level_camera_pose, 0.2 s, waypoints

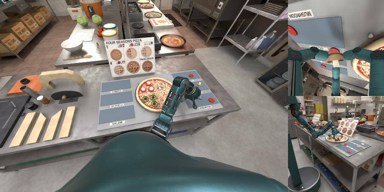R 324 567 398, 30 87 38, -88 9 47, 36, tips 0 -27 136, 22 13 136, -22 13 136. Base. Head -10 55. Camera 650, 0 82 57, 100 0 0
R581642349530587538412509547036t500500500i500500500m500500500 B500500500 E500500

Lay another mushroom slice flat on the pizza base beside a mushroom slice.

R578641353536580549424494565021t500502499i496497498m503497498
